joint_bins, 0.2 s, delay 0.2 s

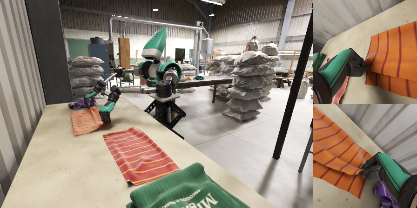R joints 93 39 -99 91 46 -52 64, 638 -116 863, 12 1 -99, 99 12 12, 0, tips 17 43 125, 23 54 127, 4 47 125, -12 47 122, -28 49 109. L joints 79 51 -81 100 37 -83 89, 589 264 861, 4 3 -100, -80 -60 -5, 0, tips 12 -49 122, 21 -43 123, 2 -52 128, -13 -47 122, -28 -49 109. Torso joints 226. Base. Camera 755 1227 1268, -47 -83 -29, -87 49 1

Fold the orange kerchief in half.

127 130 128 132 127 127 130 0 128 128 128 128 128 128 128 128 128 128 128 128 128 128 128 131 131 123 132 129 129 132 0 128 128 128 128 128 128 128 128 128 128 128 128 128 128 128 128 128 128 128
